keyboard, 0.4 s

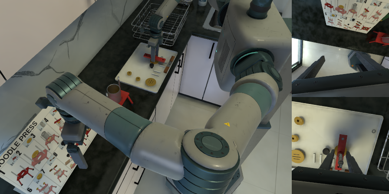R 59 991 1153, 0 100 0, 40 0 92, 46. L -183 661 349, 0 100 0, 6 0 100, 128. Camera 1891, 0 77 64, 100 0 0

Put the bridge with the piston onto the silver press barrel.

R> w1 x14
